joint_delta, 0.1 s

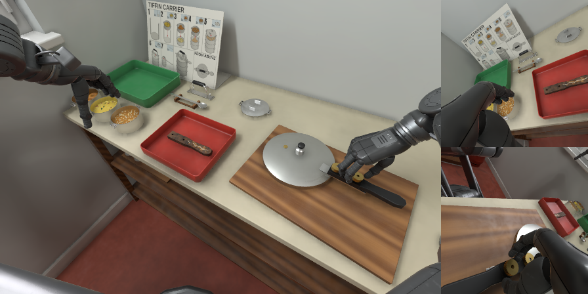R joints 107 57 -104 50 132 -101 -111, 506 -449 872, 0 0 -100, -27 96 0, 35, tips 15 22 124, 23 72 126, 7 72 126, -10 41 66, -21 39 60. L joints 117 52 -74 118 81 -97 64, 466 192 1052, 0 0 -100, -100 0 0, 96, tips 15 12 123, 21 -106 124, 4 -106 125, -13 -107 122, -28 -104 102. Torso joints 187. Base. Camera 118 -206 1368, 64 20 -75, 23 -97 -7

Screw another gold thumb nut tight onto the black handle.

R502505500507497507510491t500505500i500494500m500494500r500500500l500500500 L500500500499500500500500 B500500500
